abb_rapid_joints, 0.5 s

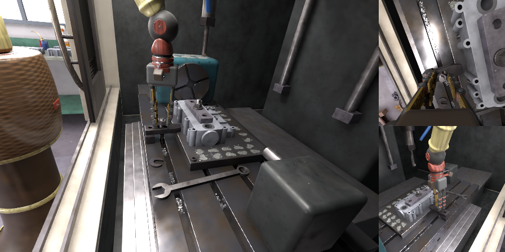R joints 22 31 33 84 0 32 -97, 584 -221 84, 0 0 -100, 97 -25 0, 33. Torso joints 357. Camera 494 -785 359, 29 84 -47, 96 -28 8
MoveAbsJ [21.8,30.7,33.1,83.7,0.1,32.1,-97.1], vmax, fine, tool0;
g_MoveTo 33.4;
Set_torso [357.1];

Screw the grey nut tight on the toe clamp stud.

MoveAbsJ [21.8,30.5,33.3,83.7,0.2,32.1,-151.7], vmax, fine, tool0;
g_MoveTo 17.5;
